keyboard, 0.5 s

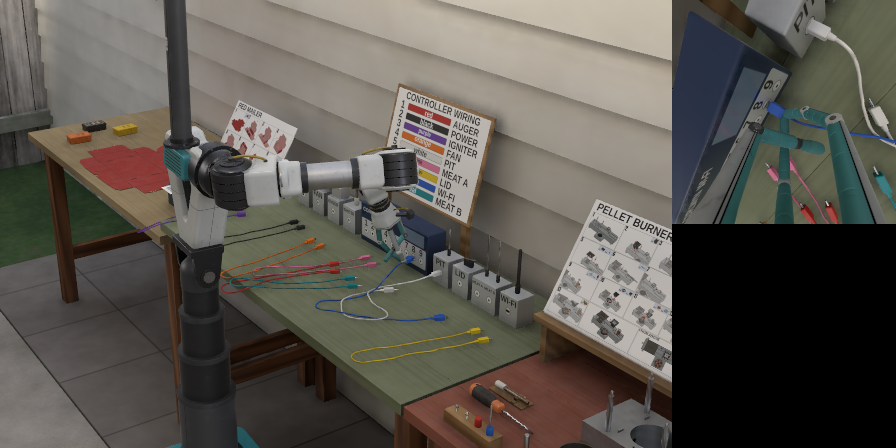R 189 1284 2715, 35 91 23, -75 42 -51, 30, tips 0 54 154, 5 3 199, -5 4 199. Base. Camera 1330, 0 40 92, 100 0 0

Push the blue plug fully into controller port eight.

> d6 r1 w6 z4 index 16 -5 5 middle -13 -4 3
